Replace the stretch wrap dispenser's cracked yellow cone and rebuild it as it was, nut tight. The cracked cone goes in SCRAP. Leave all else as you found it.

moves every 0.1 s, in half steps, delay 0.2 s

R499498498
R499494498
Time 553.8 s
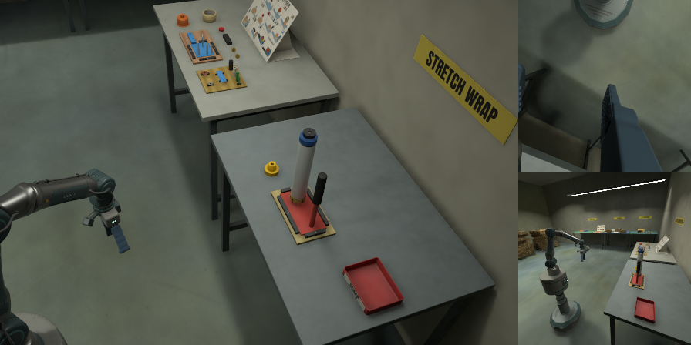C546 R393836499500600499438501579090e346730428

R499488498e501490502
R498476497e501478502
R499466496e502466503
R500458497e502460503
R500448497e501456502
R499440498e499454498
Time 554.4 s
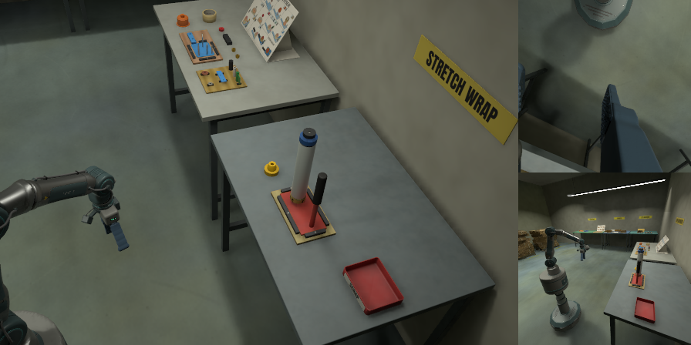C546 R393832499500600499438501579090e346726428

R498444497e500454500
R498450497e501456502
R499456498e502458503
R499456498e502458503
R500454497e501456502
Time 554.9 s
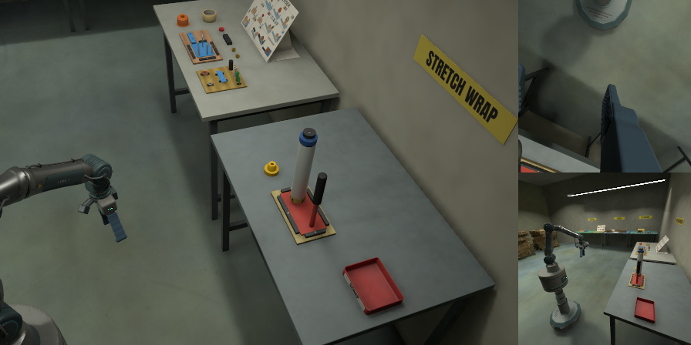C546 R393818499500600499438501579090e346712427

R499454496e502456503
R499454496e501456502
R498456497e502456503
R499454498e502456503
R499452498e502456503
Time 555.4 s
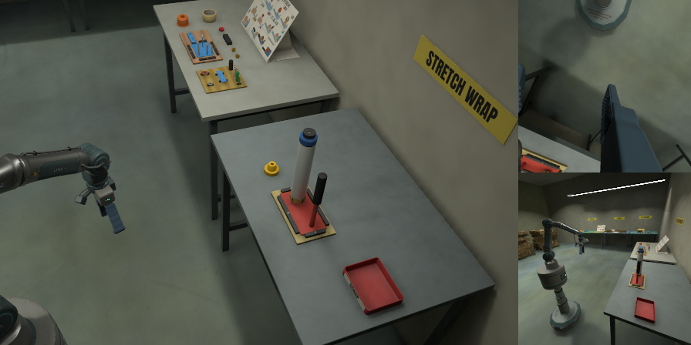C546 R393808499500600499438501579090e346703427

R499452498e501456502
R498452497e501456502
R499454496e501456502
R499456496e502456503
R500454497e502456503
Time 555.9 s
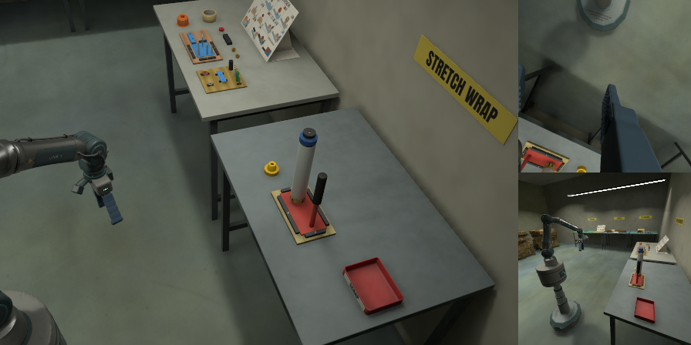C546 R393796499500600499438501579090e346689427

R499454498e502456503
R499452498e501456502
R498454497e501456502
R498458497e502456503
R499468496e505458506
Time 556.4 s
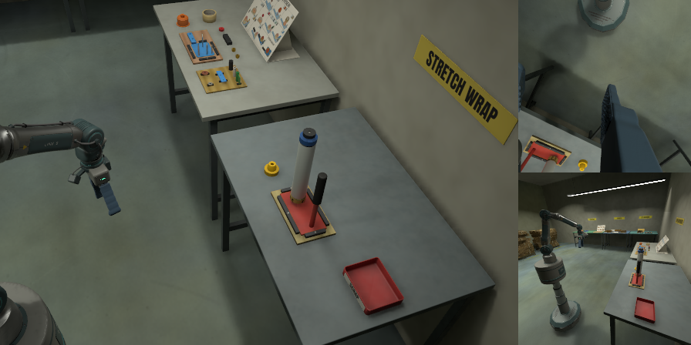C546 R393786499500600499438501579090e346680427

R500478497e505472506
hold
hold
hold
hold
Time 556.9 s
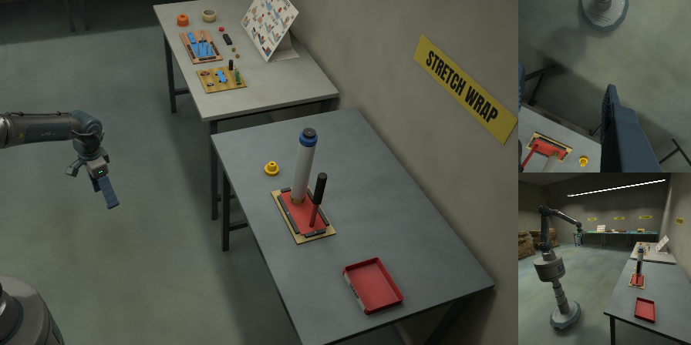C546 R393779499500600499438501579090e346672428

hold
hold
B504499500
B510498500
B517497500
B524496500
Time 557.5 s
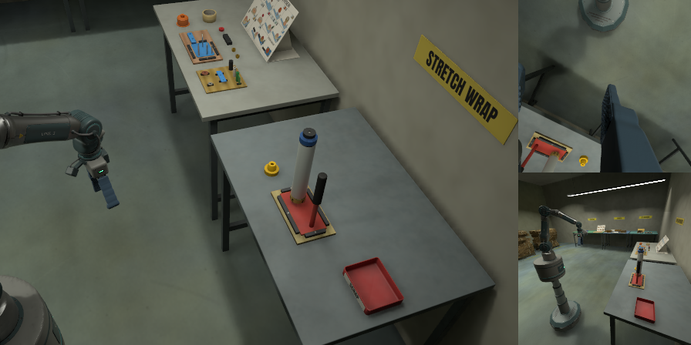C546 R393779499500600499438501579090e348672428

B532495500
B539494500
B545493500
B550491500
B555490500
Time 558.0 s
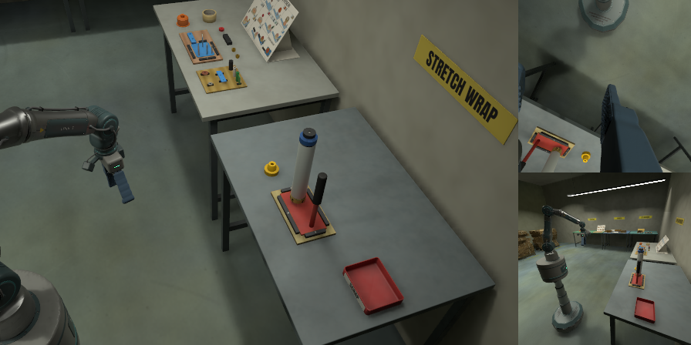C546 R405779506500600499438501579090e359672435

B560490501
B564490501
B567489500
B568488500
B570488500
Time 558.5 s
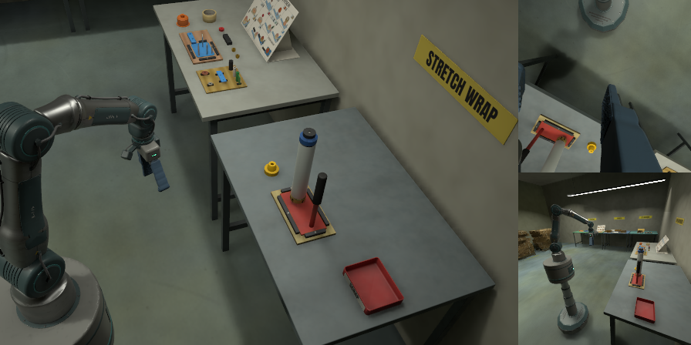C546 R431779520500600499438501579090e384672448

B571488500
B571488500
B569489500
B567489500
B564489500
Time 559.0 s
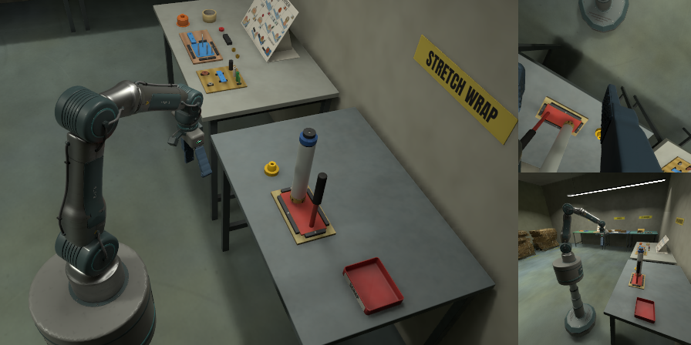C546 R462779537500600499438501579090e416672465

B561490501
B557491501
B552491500
B547492500
B541493500
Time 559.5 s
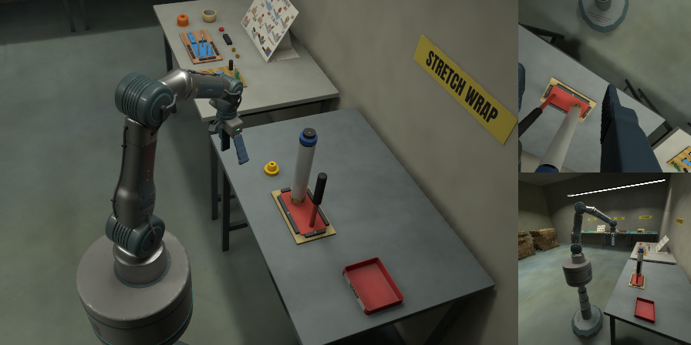C546 R493779554500600499438501579090e449672483

B535494500
B527495500
B520497500
B513498500
hold
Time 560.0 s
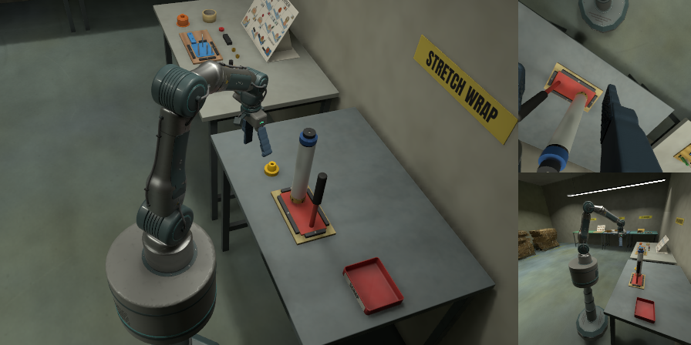C546 R509779562500600499438501579090e462672490

hold
R498498497
hold
hold
hold
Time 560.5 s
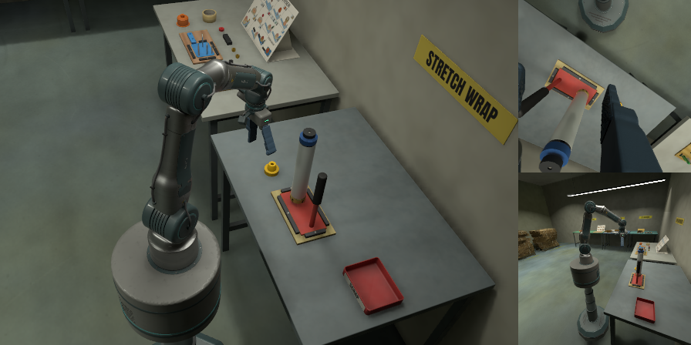C546 R511779563500600499438501579090e465672491

hold
hold
R507496500500510500470
R521496504502524499500
R543496511502546499500
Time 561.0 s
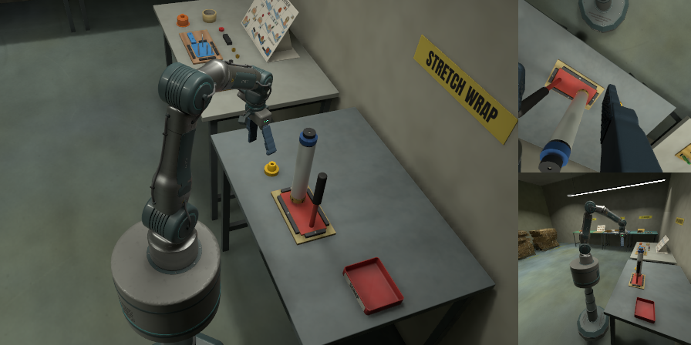C546 R511779563500600499439501579090e465672492

R559496516502564499500
R569494519503580498500
R572494519505590496500
R568494517504596495500
R564494515502596496500
